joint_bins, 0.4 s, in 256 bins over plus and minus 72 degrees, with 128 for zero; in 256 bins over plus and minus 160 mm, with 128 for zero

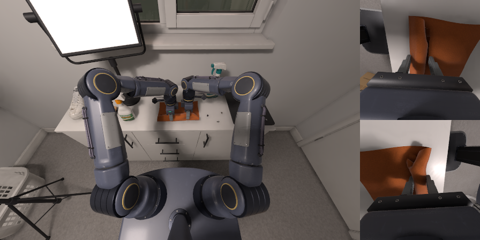R joints -7 58 19 74 -31 73 -52, 505 -51 28, -23 0 -97, -97 0 23, 31. L joints -7 53 19 86 -39 60 -45, 505 55 27, -4 1 -100, 100 1 -4, 46. Torso joints 462. Base. Head 0 56. Camera 45 0 663, 56 0 -83, 0 -100 0

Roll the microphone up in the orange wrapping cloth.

127 156 129 78 142 182 114 107 102 115 98 163 80 80 185 60 128 128 128 128 128 128
